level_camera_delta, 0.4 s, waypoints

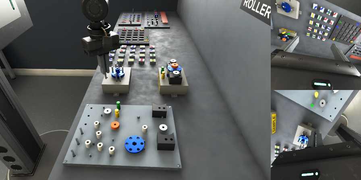R -113 319 527, 0 100 0, -80 -1 -60, 5. L -14 117 875, 0 100 0, -3 0 100, 110. Base. Camera 449, -1 62 79, 100 2 0

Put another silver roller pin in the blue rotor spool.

R537509583500517499496 L500500500 B500500500
